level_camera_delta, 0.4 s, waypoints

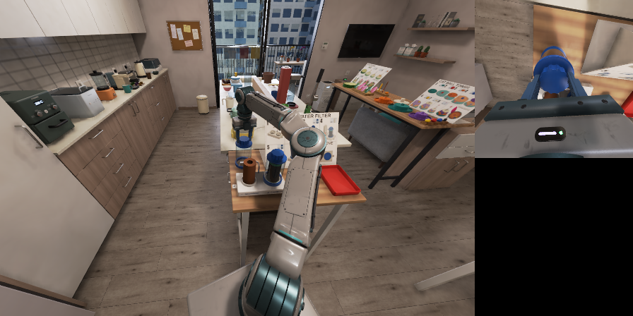R 34 441 699, 0 100 1, 95 -1 31, 54. Base. Camera 622, 0 63 78, 100 0 0

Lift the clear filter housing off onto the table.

R500508498500499499490 B500500500
